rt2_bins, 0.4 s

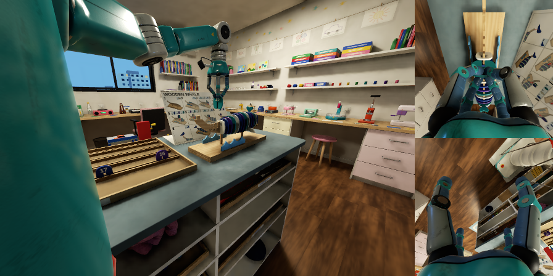R 372 -196 1179, 0 0 -100, 0 100 0, 126, tips 0 -73 123, 72 0 123, 0 72 123, -72 0 123. L 543 519 1086, 1 0 -100, -74 67 -1, 6, tips 0 9 122, 10 0 122, 0 -10 122, -10 0 122. Base. Head 52 17. Camera 135 73 1089, 59 75 -30, 78 -62 0

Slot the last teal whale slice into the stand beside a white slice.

0 128 128 128 128 128 128 0 128 128 128 128 128 128 128 128 128 128 128 128 127 128 108 129 127 128 255 128 128 128 128 128 128 128 128 128 128 128 128 128 128 128 128 128
